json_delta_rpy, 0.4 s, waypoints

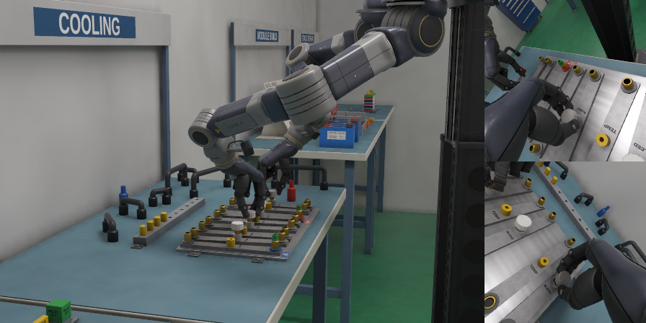R 363 -127 54, 0 0 -100, 98 19 0, 17, tips 9 32 123, 25 62 125, 7 67 125, -10 43 56, -22 42 51. L 423 95 55, 0 0 -100, 70 71 0, 16, tips 22 -33 124, 25 -65 126, 5 -63 125, -10 -43 55, -22 -42 51. Base. Camera 379 1584 440, 4 -98 -18, -100 -4 0

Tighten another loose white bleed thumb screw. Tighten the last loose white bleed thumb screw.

{"right": {"position": {"x": 1.1, "y": -1.8, "z": -0.4}, "rotation": {"roll": -0.2, "pitch": 0.0, "yaw": -18.1}, "grip": 0.03, "thumb": {"thumb_x": 13.9, "thumb_y": 29.0, "thumb_z": -12.0}, "index": {"index_x": -3.2, "index_y": -13.6, "index_z": -4.8}, "middle": {"middle_x": -2.1, "middle_y": -18.1, "middle_z": -7.0}, "ring": {"ring_x": -0.1, "ring_y": 0.2, "ring_z": -0.3}, "little": {"little_x": 0.6, "little_y": -0.7, "little_z": 0.2}}, "left": {"position": {"x": -0.3, "y": 1.4, "z": 0.3}, "rotation": {"roll": 0.4, "pitch": 0.0, "yaw": -18.3}, "grip": 0.01, "thumb": {"thumb_x": -9.6, "thumb_y": -28.1, "thumb_z": -12.0}, "index": {"index_x": -3.8, "index_y": 19.2, "index_z": -7.2}, "middle": {"middle_x": 0.4, "middle_y": 14.0, "middle_z": -6.2}, "ring": {"ring_x": -0.2, "ring_y": -0.3, "ring_z": -0.2}, "little": {"little_x": 0.4, "little_y": 0.0, "little_z": -0.1}}, "base": {"forward": 0.1, "left": 0.1, "turn_left": 0.0}}
